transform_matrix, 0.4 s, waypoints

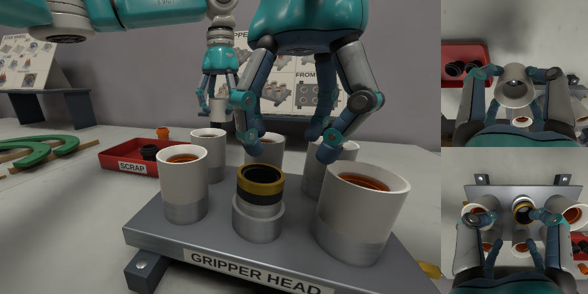R 328 90 166, 1 0 -100, 45 89 0, 66, tips 0 -40 123, 39 0 123, 0 39 123, -40 0 123. L 507 289 159, -1 -1 -100, 89 -46 0, 52, tips 0 32 122, 31 0 123, 0 -33 123, -34 0 123. Base. Head 34 21. Camera 155 52 217, 78 52 -35, 56 -83 0
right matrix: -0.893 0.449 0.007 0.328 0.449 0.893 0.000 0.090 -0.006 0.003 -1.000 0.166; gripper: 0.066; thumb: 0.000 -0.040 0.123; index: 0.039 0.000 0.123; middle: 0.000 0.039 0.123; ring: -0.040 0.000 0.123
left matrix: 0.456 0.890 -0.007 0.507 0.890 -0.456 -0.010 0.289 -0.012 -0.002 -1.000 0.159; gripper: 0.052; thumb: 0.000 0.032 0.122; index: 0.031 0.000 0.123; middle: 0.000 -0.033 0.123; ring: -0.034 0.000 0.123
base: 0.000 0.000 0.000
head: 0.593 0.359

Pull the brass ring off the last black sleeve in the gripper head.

right matrix: -0.893 0.450 0.006 0.311 0.450 0.893 0.004 0.107 -0.003 0.007 -1.000 0.140; gripper: 0.065; thumb: 0.000 -0.039 0.123; index: 0.039 0.000 0.124; middle: 0.000 0.039 0.124
left matrix: 0.457 0.890 0.000 0.538 0.890 -0.457 -0.007 0.315 -0.006 0.003 -1.000 0.073; gripper: 0.037; thumb: 0.000 0.016 0.116; index: 0.010 -0.001 0.115; middle: -0.002 -0.008 0.114; ring: -0.009 -0.001 0.114
